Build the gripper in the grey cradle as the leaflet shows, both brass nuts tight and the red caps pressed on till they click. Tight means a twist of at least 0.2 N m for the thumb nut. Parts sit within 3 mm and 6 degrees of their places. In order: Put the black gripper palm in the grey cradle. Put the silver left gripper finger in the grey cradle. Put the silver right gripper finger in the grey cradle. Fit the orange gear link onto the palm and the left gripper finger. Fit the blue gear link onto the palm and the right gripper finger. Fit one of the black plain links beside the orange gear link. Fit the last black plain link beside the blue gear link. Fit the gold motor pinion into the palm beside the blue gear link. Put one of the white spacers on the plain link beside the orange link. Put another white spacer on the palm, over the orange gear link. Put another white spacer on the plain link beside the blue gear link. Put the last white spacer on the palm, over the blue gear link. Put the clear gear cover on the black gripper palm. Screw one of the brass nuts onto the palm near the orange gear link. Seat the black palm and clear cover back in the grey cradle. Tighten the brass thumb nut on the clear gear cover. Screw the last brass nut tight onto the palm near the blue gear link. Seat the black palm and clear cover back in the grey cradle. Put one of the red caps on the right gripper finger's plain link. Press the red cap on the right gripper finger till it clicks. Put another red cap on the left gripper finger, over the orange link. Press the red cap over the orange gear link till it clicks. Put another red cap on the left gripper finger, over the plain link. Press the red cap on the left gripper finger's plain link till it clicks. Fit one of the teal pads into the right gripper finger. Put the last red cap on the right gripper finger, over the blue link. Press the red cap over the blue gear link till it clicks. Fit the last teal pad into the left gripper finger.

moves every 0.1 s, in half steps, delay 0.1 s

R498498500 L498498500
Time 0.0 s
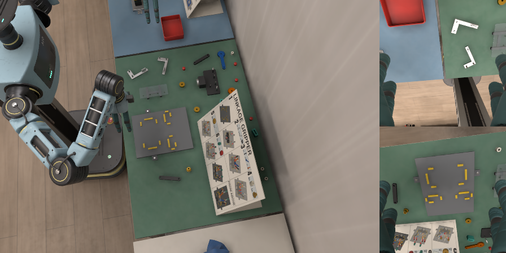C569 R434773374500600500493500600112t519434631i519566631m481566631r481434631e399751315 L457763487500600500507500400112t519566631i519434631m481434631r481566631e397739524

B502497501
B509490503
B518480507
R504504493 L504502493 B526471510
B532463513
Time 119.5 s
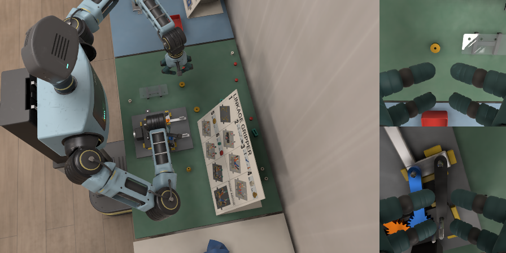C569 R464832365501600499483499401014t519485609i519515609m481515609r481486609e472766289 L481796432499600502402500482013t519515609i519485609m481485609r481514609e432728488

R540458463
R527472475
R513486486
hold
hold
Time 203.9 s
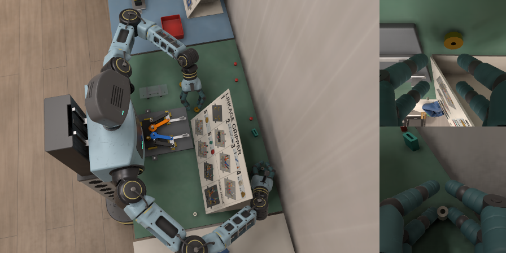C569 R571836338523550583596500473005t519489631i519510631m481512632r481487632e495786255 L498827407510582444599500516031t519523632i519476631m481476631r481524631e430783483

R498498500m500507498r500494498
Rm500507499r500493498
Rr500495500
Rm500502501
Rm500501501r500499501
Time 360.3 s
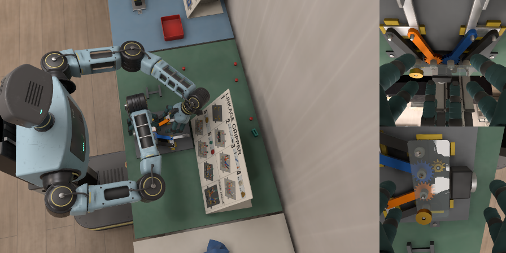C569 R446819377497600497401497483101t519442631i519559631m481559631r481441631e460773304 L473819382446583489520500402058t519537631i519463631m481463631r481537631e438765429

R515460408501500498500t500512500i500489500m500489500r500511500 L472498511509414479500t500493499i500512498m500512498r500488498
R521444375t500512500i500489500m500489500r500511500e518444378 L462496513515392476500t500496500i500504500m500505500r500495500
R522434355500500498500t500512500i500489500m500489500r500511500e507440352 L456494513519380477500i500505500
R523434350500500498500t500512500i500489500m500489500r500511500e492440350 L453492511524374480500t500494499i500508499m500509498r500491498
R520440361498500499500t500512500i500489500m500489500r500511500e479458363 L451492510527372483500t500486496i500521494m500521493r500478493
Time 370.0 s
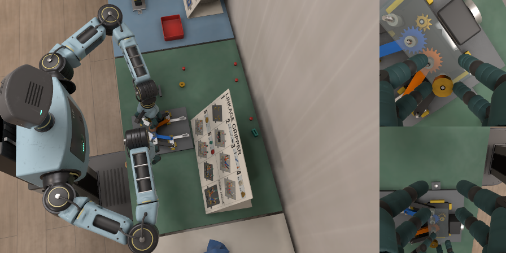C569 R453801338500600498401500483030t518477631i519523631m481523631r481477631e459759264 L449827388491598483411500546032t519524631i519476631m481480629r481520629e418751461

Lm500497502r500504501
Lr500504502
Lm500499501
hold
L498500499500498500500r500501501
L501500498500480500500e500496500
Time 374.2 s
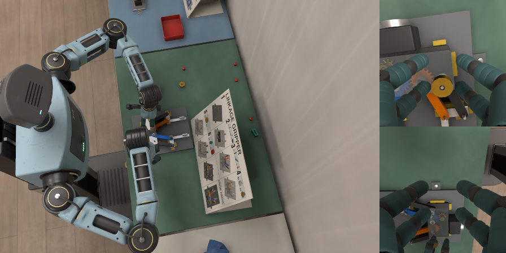C569 R453802338500600498401500483030t518477631i519523631m481523631r481477631e459758264 L447827391481598499496500600028t519522631i519478631m481478631r481522631e419767457

Lt500496501i500503501m500498501r500501501
L498498500500504500500t500496500i500503501m500498500
L498500500500510500500t500497500i500504500
L499500502500524500500t500498499i500503499m500507498r500494498
L499500504500542500500t500494497i500509496m500514496r500487496
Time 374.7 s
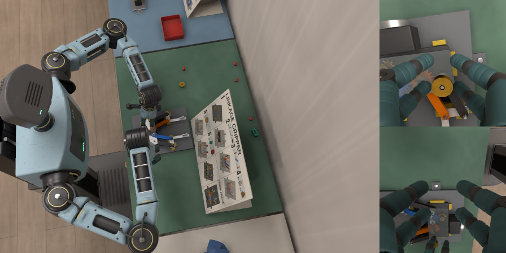C569 R453802338500600498401500483030t518477631i519523631m481523631r481477631e459758264 L447827391481598499497500600017t519516631i519483631m481479631r481520631e419767457

L499498506500566500500t500500501i500501500m500501500r500495500
L500498510500586500500t500498500i500503500m500504499r500495499e516484490
L502498510500600500500t500496499i500507498m500510497r500490496
L504498509500606500500t500491496i500513495m500516494r500484493
L506498509500608500500t500494497i500510496m500514495r500486494
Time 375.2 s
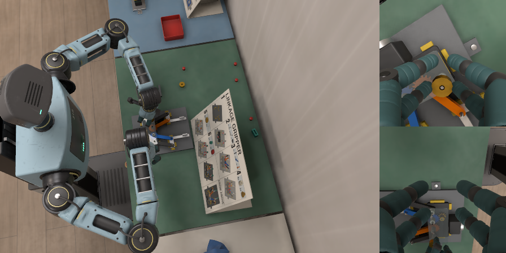C569 R453801338500600498401500483030t518477631i519523631m481523631r481477631e459758264 L448827393482598507541501591006t519511630i519489630m481481631r481518631e421765456

L508498508500610500500t500506502i500492503m500504500r500497500
L510498506500610498500m500505501
L510498506501610498500m500506500r500496500
L511498503501610498500m500507500r500494500
L513500501502610500500m500508499
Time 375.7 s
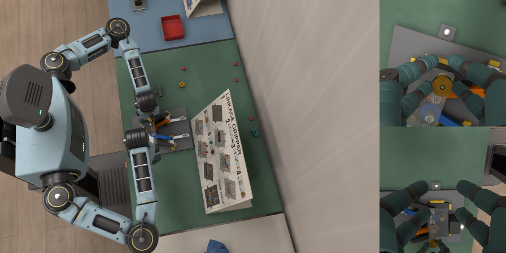C569 R453801338500600498401500483030t518477631i519523631m481523631r481477631e459758264 L450827395492598517592500539010t519514630i519487630m481482632r481518632e423762455

L512500499500610500500r500493498e501480504
L512500499500608500500m500509497r500492498e498478507
L512500497500608500500m500510497
L511500495500608500500r500492497
L511500493500610500500m500511496r500491497
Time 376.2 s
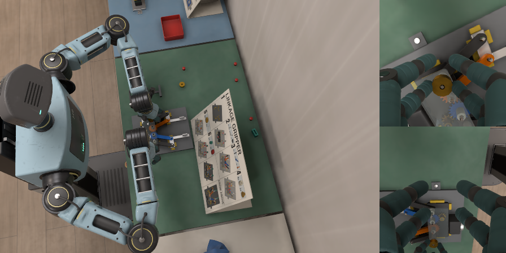C569 R453801338500600498401500483030t518477631i519523631m481523631r481477631e459758264 L453827395506598518594500465013t519514631i519485631m481482633r481518633e423759455

L508500492500610498500m500512496
L508500490500610498500r500490496
L505500488500610498500m500513495r500489496
L503500487500610500500e485480516
L503500487500610500500m500514494
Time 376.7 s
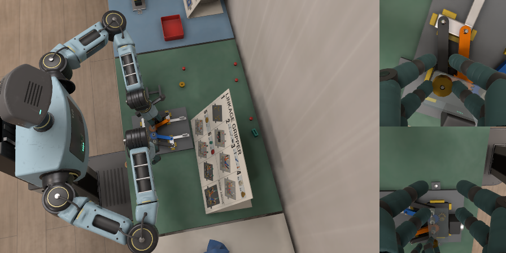C569 R453802338500600498401500483030t518477631i519523631m481523631r481477631e459758264 L455827393517598509545500410013t519514631i519485631m481482632r481518632e420756458

L501500485500608500500r500488495
L499500486500608498500m500514494r500487495
L497500486500610498500m500515494r500486495
L495498487500610498500r500486495
L493498487500610500500m500516494
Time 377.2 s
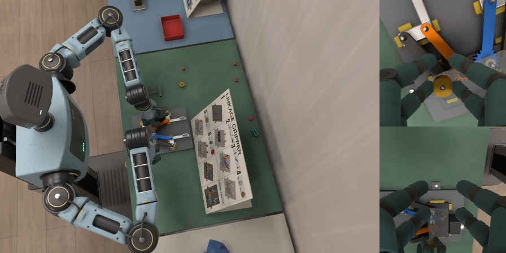C569 R453801338500600498401500483030t518477631i519523631m481523631r481477631e459759264 L455827390518598495472500404013t519514631i519485631m481483632r481518632e417753461

L491498490500610500500r500485494e493486506
L489500490500610500500m500517494r500484494e495488505
L488498493498610500500r500483494e500486500
L486498493498610500500m500517493
L486498495498610500500m500518493r500482493
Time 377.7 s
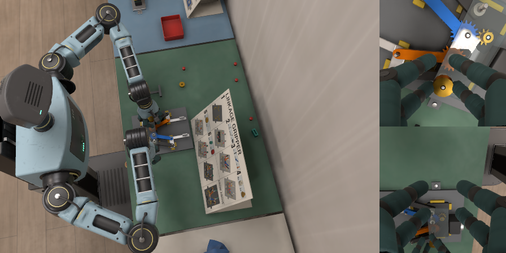C569 R453801338500600498401500483030t518477631i519523631m481523631r481477631e459758264 L454827388511598485418500443013t519514631i519485631m481483632r481518632e416751463

L485500497500610500500r500481493
L485498499500610500500
L486498501500610500500m500519492r500480492
L486498503500604500500
L488500503500578500500r500479491
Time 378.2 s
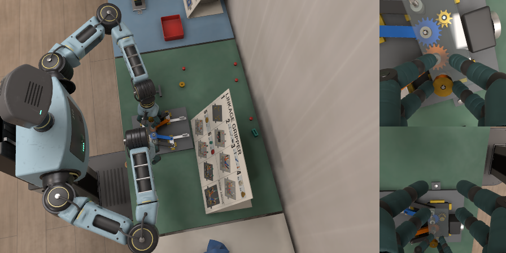C569 R453802338500600498401500483030t518477631i519523631m481523631r481477631e459758264 L451827387497598481401500515013t519514631i519485631m481483632r481518632e417750461

Lm500520492r500478491
L496498501
Lm500521492r500477491
hold
Lm500522491r500477490
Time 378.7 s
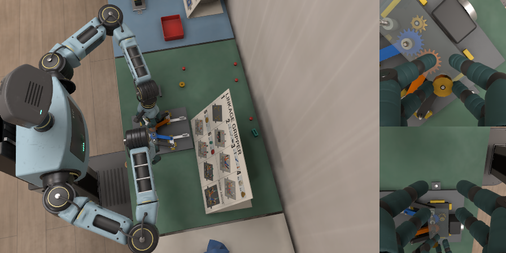C569 R453802338500600498401500483030t518477631i519523631m481523631r481477631e459758264 L449827388489598484415500553013t519514631i519485631m481483632r481518632e419751460

Lt500507500i500494500m500516492r500483491
Lt500511500i500489500m500510493r500488492
Lm500508493r500490492
Lm500507494r500491494
Lm500506496r500492495
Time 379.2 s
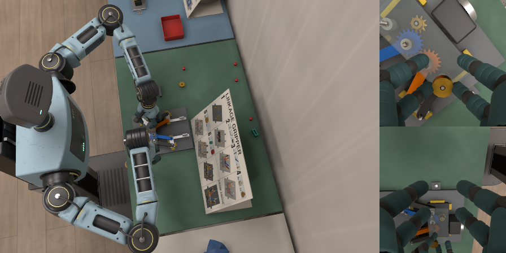C569 R453802338500600498401500483030t518477631i519523631m481523631r481477631e459758264 L449827388489598484415500553032t519524631i519476631m481482629r481518629e419751460

Lm500505497r500494496
Lm500503498r500495497
Lm500502499r500496498
Lm500501500r500498499
Lm500500501r500499500
L500498498500498500500m500498501r500500501
L501500498500482500500m500497501r500501501
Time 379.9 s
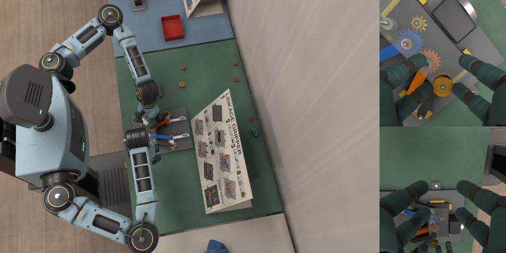C569 R453801338500600498401500483030t518477631i519523631m481523631r481477631e459758264 L449827388489598484415500553034t519525631i519474631m481481628r481519628e419751460

L503500497500458498500m500495501r500501501e495494505
L507500496500418498500m500495501r500502501
L511500495500384500500m500496501r500503501
L512500499500362500500m500497501r500503501
L515498501500350500500r500503501
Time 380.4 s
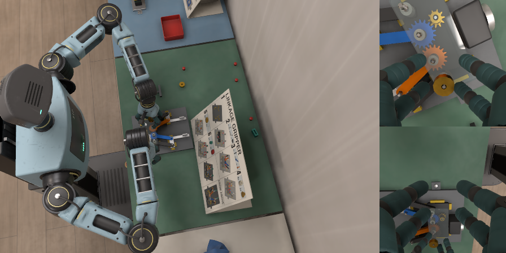C569 R453802338500600498401500483030t518477631i519523631m481523631r481477631e459758264 L451827387496598481402500520035t519525631i519474631m481476630r481522630e417750461

L514498505500346498500r500503501
L514498507500344498500e502504500
L511498512500344498500
L510498514500344498500
L506500515500344498500
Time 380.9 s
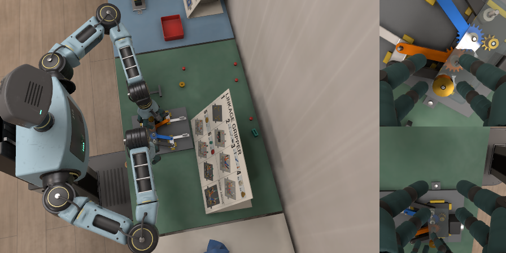C569 R453802338500600498401500483030t518477631i519523631m481523631r481477631e459758264 L454827388513598487426500433035t519525631i519474631m481474631r481525631e416752462

L502500516500342498500
L498500517500342498500e525518477
L494498516500342498500e525516477
L492498516502344500500e525516477
L487498514502344500500e525518475
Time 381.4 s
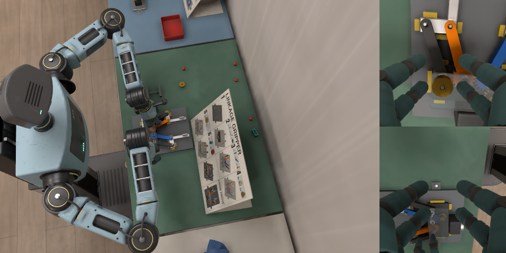C569 R453801338500600498401500483030t518477631i519523631m481523631r481477631e459758264 L455827393518598506534500406035t519525631i519474631m481474631r481525631e420755459

L484500510502344500500
L481500507502344500500
L480500503502344500500
L480498501502344500500
L481498497502344500500
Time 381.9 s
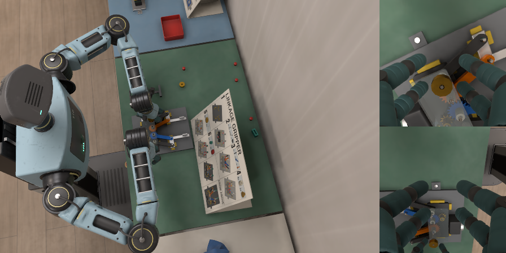C569 R453802338500600498401500483030t518477631i519523631m481523631r481477631e459758264 L452827395505598518597500474035t519525631i519474631m481474631r481525631e424760455

L482498492500344500500e496520499
L483500490500344500500e491516504
L485500489500352500500
L489500490500392502500
L494500493500438502500
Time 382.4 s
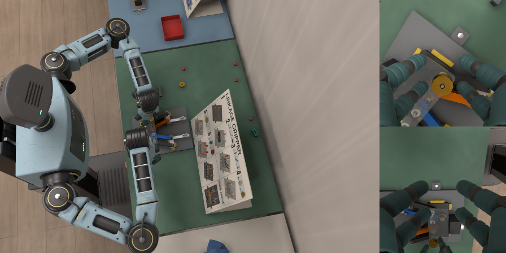C569 R453801338500600498401500483030t518477631i519523631m481523631r481477631e459758264 L449827394486598513569500572035t519525631i519474631m481474631r481525631e422764455

hold
L498498499500490500500
hold
hold
hold
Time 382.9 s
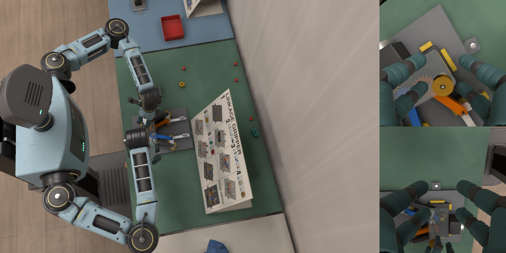C569 R453802338500600498401500483030t518477631i519523631m481523631r481477631e459758264 L448827393482598507538500593035t519525631i519474631m481474631r481525631e422765456

L499500502500516500500t500496500i500505500m500504500r500495500
L499502504500530500500
L499500504500530498500t500496500m500504500r500495500
L499500502t500496500i500505500m500504500r500495500
Lt500496500i500505500m500504500r500495500
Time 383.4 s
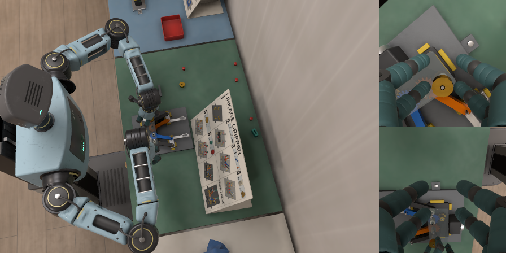C569 R453802338500600498401500483030t518477631i519523631m481523631r481477631e459758264 L448827393483598509548500588027t519521631i519478631m481478631r481521631e422764455

Lt500496500m500504500r500495500
Lt500496500i500505500m500504500r500499500
Lt500496500i500505500m500499500r500500499
Lt500496500
Lt500496500i500505500
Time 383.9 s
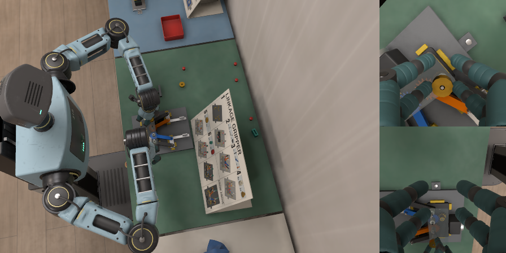C569 R453802338500600498401500483030t518477631i519523631m481523631r481477631e459758264 L448827393484598509551500586014t519515631i519485631m481481631r481519631e422764456

Lt500496500i500505500
Lt500496500r500501500
Lt500496500i500505500
Lt500496500i500505500
L498498499500502500500t500496500i500505500
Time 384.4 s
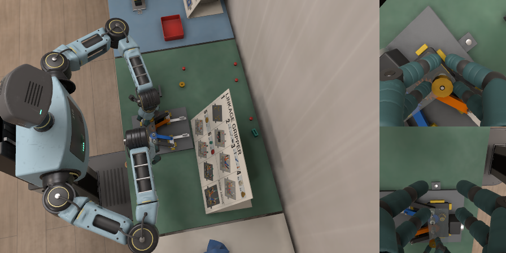C569 R453802338500600498401500483030t518477631i519523631m481523631r481477631e459758264 L448827393484598509551500586002t519509631i519491631m481480631r481520631e422764456

L500500500500506500500i500501500
L500500502500518500500t500495497i500509495m500510497r500490497
L500500502500532500500t500497500i500503499m500504500r500496500
L503498503500554500500t500499500i500502499m500500501r500500501
L505498505500576500500t500491496i500514493m500513495r500487495
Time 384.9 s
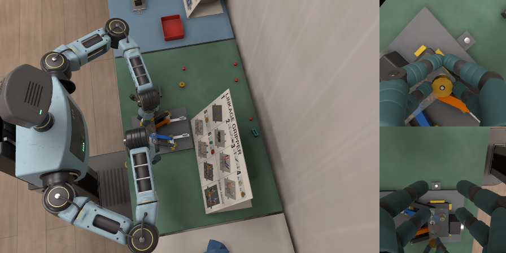C569 R453802338500600498401500483030t518477631i519523631m481523631r481477631e459758264 L448827394484598510555500583000t519506630i519494631m481481630r481518630e422764455

L508498506502594500500t500482490i500527483m500527487r500473487
L510500506502606500500t500478485i500534475m500534480r500465480
L510498506500612500500t500479486i500533476m500533481
L509498504500608500500t500479487i500532476r500468481
L505498505500580500500m500532482r500469482
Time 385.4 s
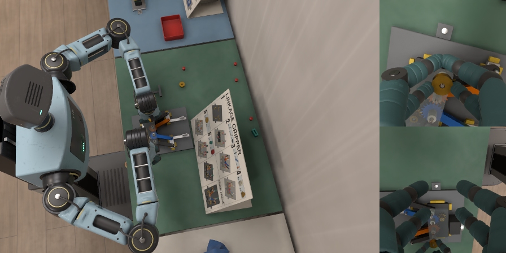C569 R453802338500600498401500483030t518477631i519523631m481523631r481477631e459758264 L450827394493598518594500533000t519504630i519495631m481483630r481516630e424762454

hold
hold
hold
hold
hold
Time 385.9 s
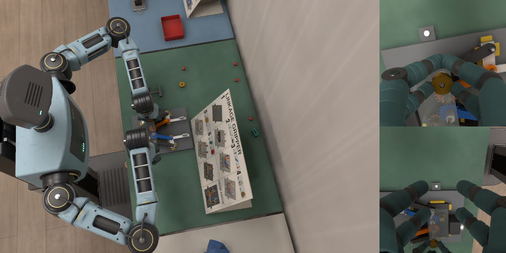C569 R453802338500600498401500483030t518477631i519523631m481523631r481477631e459758264 L451827394500598519600500499000t519504630i519495631m481483630r481516630e424761454

hold
hold
L501498504500524500500e500490502
L503498503500548500500
L507498502500566500500
L507498502500570498500
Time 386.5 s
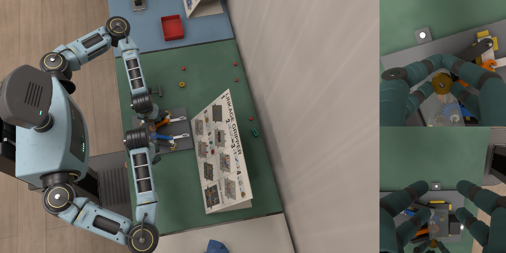C569 R453802338500600498401500483030t518477631i519523631m481523631r481477631e459758264 L452827394502598519599501484000t519504630i519495631m481483630r481515630e424760455

L505498503500552498500
hold
hold
L501498506
L501498506500502500500
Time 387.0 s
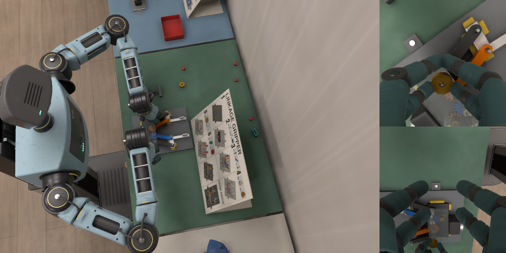C569 R453802338500600498401500483030t518477631i519523631m481523631r481477631e459758264 L452827394508598517591500458000t519504630i519495631m481483630r481515630e423759455

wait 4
Lt500482489i500530479m500530484r500471484
Lt500494496i500515490m500519492r500482492
Lt500512501i500492499m500501499r500500499
Lt500517501i500480501m500492501r500510501
Lt500518502i500479502m500491501r500510501
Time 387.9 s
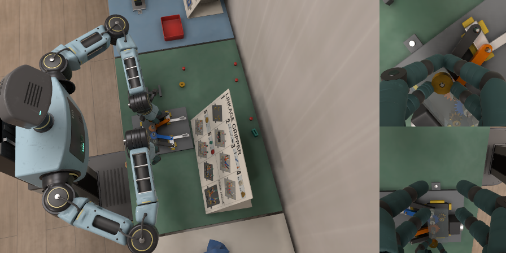C569 R453802338500600498401500483030t518477631i519523631m481523631r481477631e459758264 L453827394508598517590500457000t519508630i519495629m481482630r481516630e423759456

Lt500512501m500492501r500510501
Li500493500m500496500r500504500
Lm500499500r500501500
hold
Lm500501500
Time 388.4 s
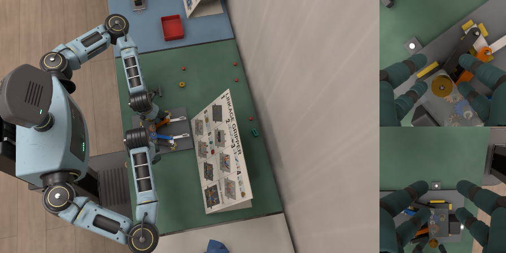C569 R453802338500600498401500483030t518477631i519523631m481523631r481477631e459758264 L453827395508598517590500457034t519526631i519475631m481474631r481526631e423759456

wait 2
L498498500500510500500t500495500i500505500m500505500r500495500
L498498500500518500500
L498498500500518500500t500495500m500505500
Lt500495500i500505500m500505500r500495500
Lt500495500i500505500m500505500r500495500
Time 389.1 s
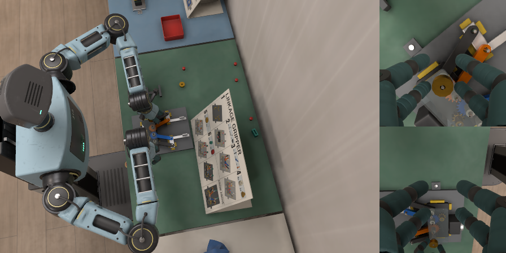C569 R453802338500600498401500483030t518477631i519523631m481523631r481477631e459758264 L453827395509598517587500451026t519521631i519479631m481478631r481522631e422758456

Lt500495500i500505500m500505500
Lt500495500i500505500m500502500r500501500
Lt500495500i500505500m500500499r500501500
Lt500495500i500505500m500500499
L500500498t500495500i500505500
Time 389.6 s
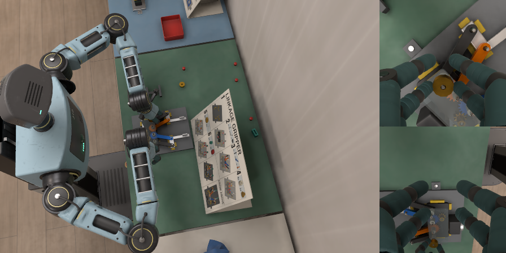C569 R453802338500600498401500483030t518477631i519523631m481523631r481477631e459758264 L453827395509598516586500450012t519513631i519486631m481481631r481520631e422758456

Lt500495500i500505500
Lt500495500i500505500m500499500
Lt500495500i500505500
Li500505500
L498500500500502500500t500494497i500508496m500509497r500490497
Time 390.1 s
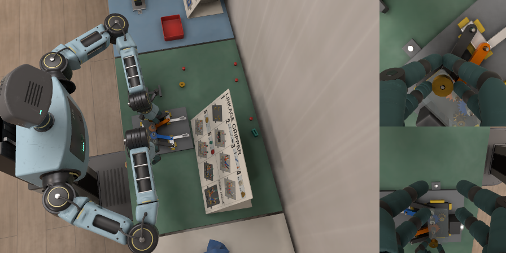C569 R453802338500600498401500483030t518477631i519523631m481523631r481477631e459758264 L453827395509598516586500450000t519506631i519492631m481480631r481521631e422758456

L498500500500506500500t500486492i500520488m500522491r500477491
L500498498500518500500t500479487i500531479m500533484r500467483
L501498498500532500500t500478485i500533476m500535480r500465480
L503498495500556500500t500478486m500534481
L504498493500578498500e492486508
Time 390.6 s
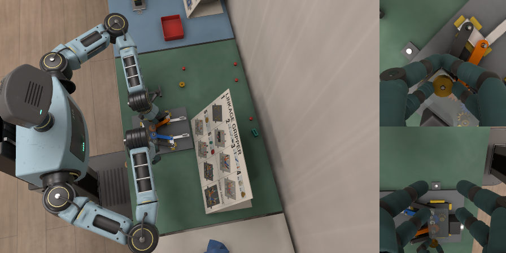C569 R453802338500600498401500483030t518477631i519523631m481523631r481477631e459758264 L453827395511598515580500440000t519503630i519494630m481484630r481517631e422758456

L505498488500602498500t500479487
L505498488500610500500
L503498489500586500500
L501498494500552500500
hold
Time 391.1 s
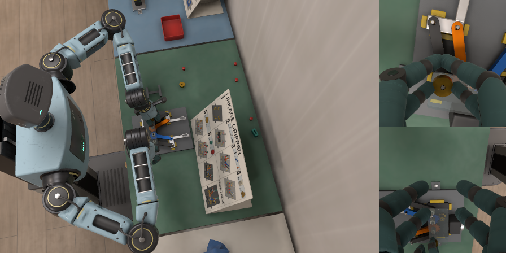C569 R453802338500600498401500483030t518477631i519523631m481523631r481477631e459758264 L455827393518598507535500406000t519503630i519494630m481484630r481517631e420756459

hold
hold
hold
L499498496500526500500
L499498494500550500500
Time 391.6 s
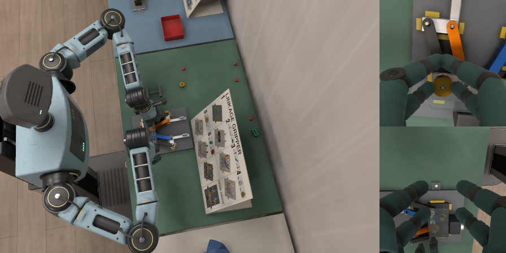C569 R453802338500600498401500483030t518477631i519523631m481523631r481477631e459758264 L455827392518598505526500403000t519503630i519494630m481484630r481517631e419755459

L498498490500570500500e490484511
L498498490500572500500
L496498493500556500500
hold
hold
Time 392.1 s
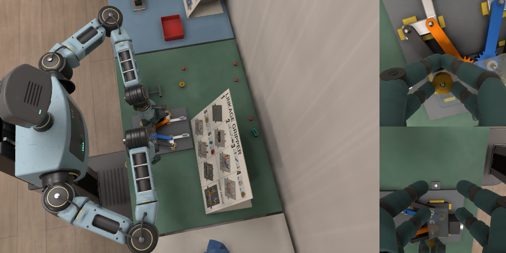C569 R453801338500600498401500483030t518477631i519523631m481523631r481477631e459758264 L454827391519598498489500401000t519503630i519494630m481484630r481516630e418753461

hold
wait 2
Li500532477m500532482r500467481
Lt500489493i500522486m500523489r500476488
Lt500507499i500500497m500505497r500494497
Lt500519501i500483500m500492501r500508500
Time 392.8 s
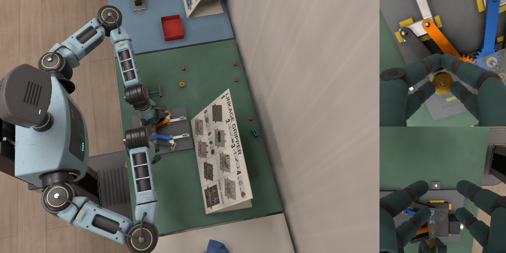C569 R453801338500600498401500483030t518477631i519523631m481523631r481477631e459758264 L454827391518598497482500402000t519504630i519494630m481485630r481516630e418753461

Lt500520501i500480501m500490501r500510500
Lm500489501r500510501
Li500491501m500494501r500506501
Lm500498500r500501500
Lr500499500
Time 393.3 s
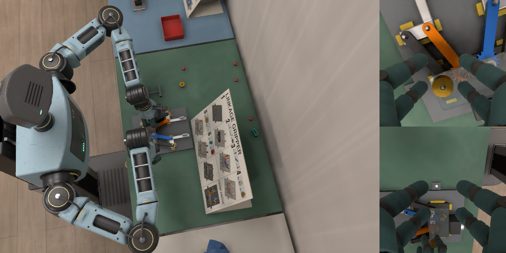C569 R453802338500600498401500483030t518477631i519523631m481523631r481477631e459758264 L455827391519598497482500402034t519525631i519475631m481473631r481527631e418753461

Lm500501500
hold
hold
L500500500500486500500t500496500i500505500m500505500r500495500
L500500502500476500500
L500500502500476500500t500496500i500505500m500505500r500495500
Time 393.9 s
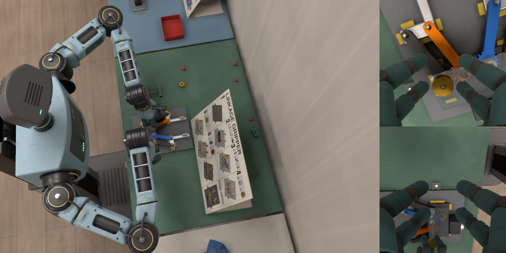C569 R453802338500600498401500483030t518477631i519523631m481523631r481477631e459758264 L455827391519598497486500401031t519524631i519477631m481476631r481524631e418753461

Lt500496500i500505500m500505500r500495500
Lt500496500i500505500m500505500r500495500
Lt500496500i500505500m500505500r500495500
Lt500496500i500505500m500500499r500501500
Lt500496500i500505500m500500499
